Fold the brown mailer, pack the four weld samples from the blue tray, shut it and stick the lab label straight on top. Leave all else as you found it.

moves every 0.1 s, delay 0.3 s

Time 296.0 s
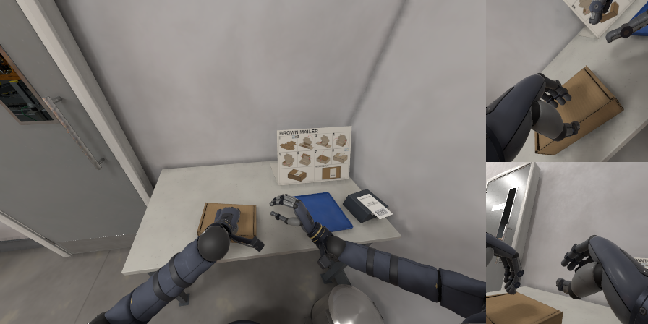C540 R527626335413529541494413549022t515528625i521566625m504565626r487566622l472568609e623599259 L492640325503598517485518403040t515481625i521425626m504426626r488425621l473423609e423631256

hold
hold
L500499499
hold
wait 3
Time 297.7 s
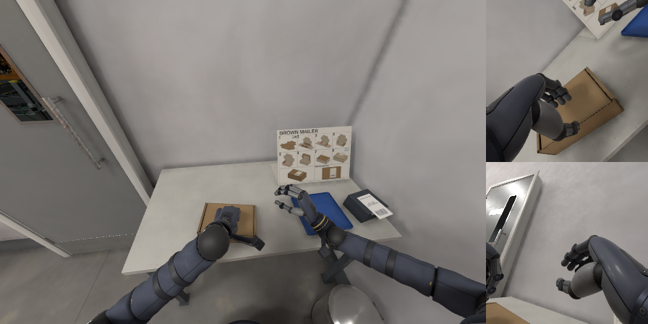C540 R533620343415522549496406535022t515528625i521566625m504565626r487566622l472568609e621602259 L492639325503598517485518403040t515481625i521425626m504426626r488425621l473423609e423631256

R539485523513510496500e491514493
R545488522512511495500e491514492
R550491519510512495500e490514491
R555495515508513494500e489514490
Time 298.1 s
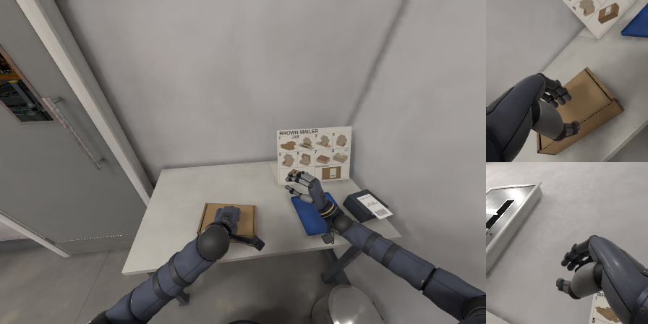C540 R545612354422514561495401516022t515528625i521566625m504565626r487566622l472568609e618607257 L492639325503598517485518403040t515481625i521425626m504426626r488425621l473423609e423631256

R560500511507514494500e489514489
R564506506504515494500e489514489
R567512500501516494500e489513487
R568516494499516494500e489512487
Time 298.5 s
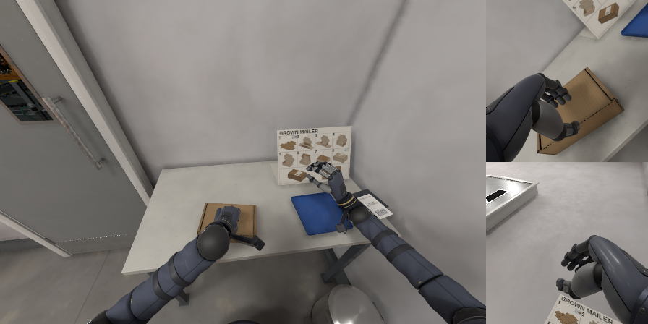C540 R564608362433510573489401503022t515528625i521566625m504565626r487566622l472568609e614613253 L492639325503598517485518403040t515481625i521425626m504426626r488425621l473423609e423631256

R568521488497516495500e489512487
R566525483495516496500e489511487
R562528477494515497500e489510486
R558530472493514498500e490509486
